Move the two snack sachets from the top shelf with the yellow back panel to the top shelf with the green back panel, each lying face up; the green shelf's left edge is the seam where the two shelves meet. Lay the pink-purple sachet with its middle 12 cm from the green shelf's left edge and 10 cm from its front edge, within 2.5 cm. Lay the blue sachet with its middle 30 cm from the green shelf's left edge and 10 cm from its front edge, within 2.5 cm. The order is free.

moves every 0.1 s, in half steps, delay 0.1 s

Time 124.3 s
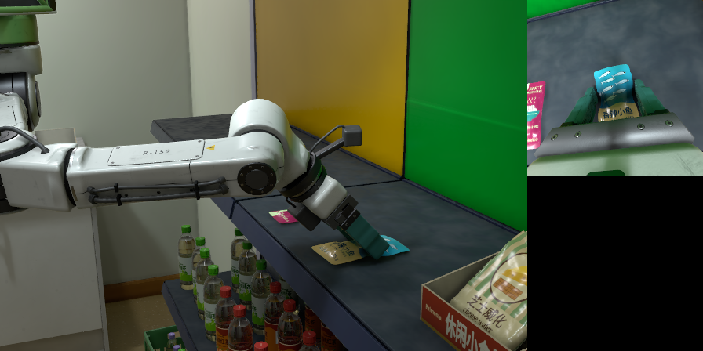C515 R538578466565573524534500406073e418545449

R491458495
R481442492
R464432487
R449432483
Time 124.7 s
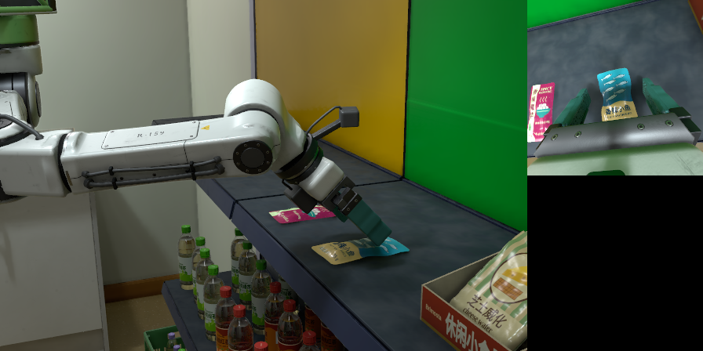C515 R535568465565573524534500406094e415539447

R442446480
R446460481
R461476485
R475486490
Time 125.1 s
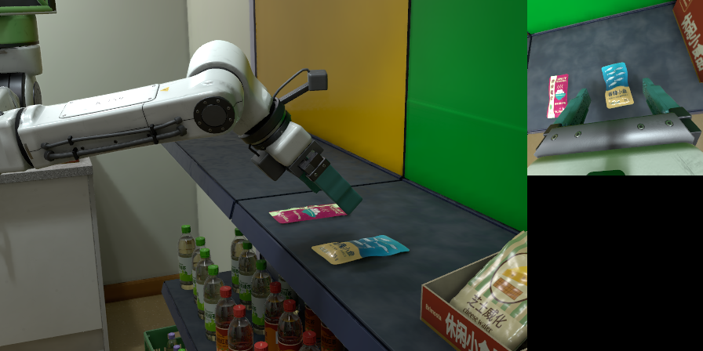C515 R525558461565573524534500406094e407535445

R488494496
hold
hold
R500500500
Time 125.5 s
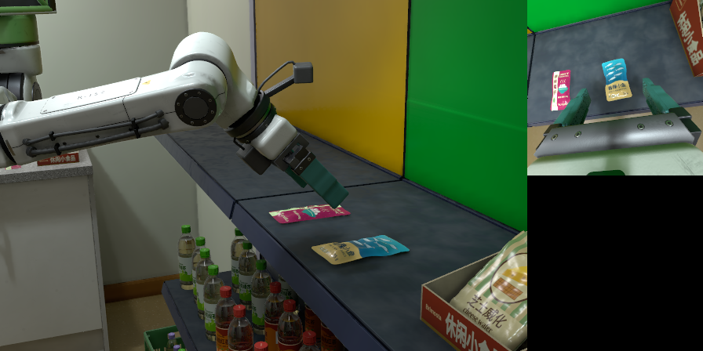C515 R522556460565573524534500406094e404534444

hold
hold
hold
hold
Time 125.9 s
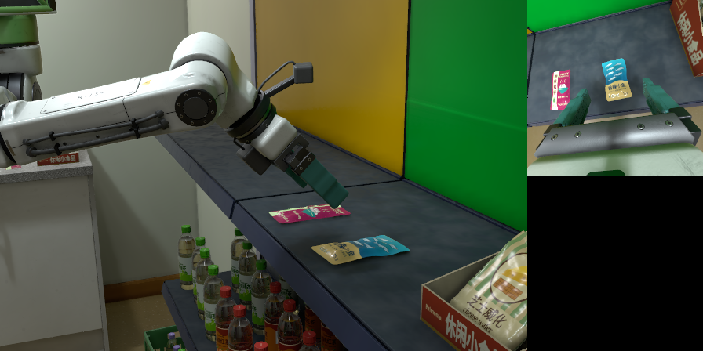C515 R522556460564573524534500406094e404534444

hold
hold
